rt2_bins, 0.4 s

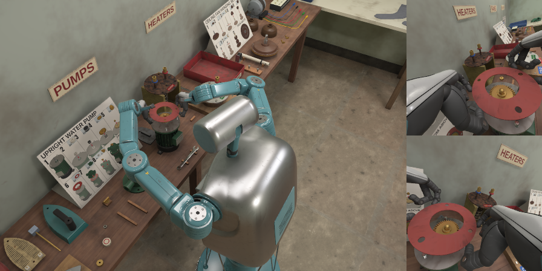R 527 -252 218, 27 31 -91, 76 -64 0, 29, tips 16 16 107, 17 77 108, 6 43 75. L 614 -150 218, -26 -31 -91, -77 64 0, 29, tips 17 -17 107, 16 -78 108, 6 -44 74. Base. Camera -205 685 1347, 36 -57 -74, -85 -53 0

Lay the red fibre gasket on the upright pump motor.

0 127 128 121 128 128 128 180 128 128 128 127 128 128 128 128 128 127 128 121 128 128 128 178 127 128 129 128 128 128 128 128 128 128 128 128
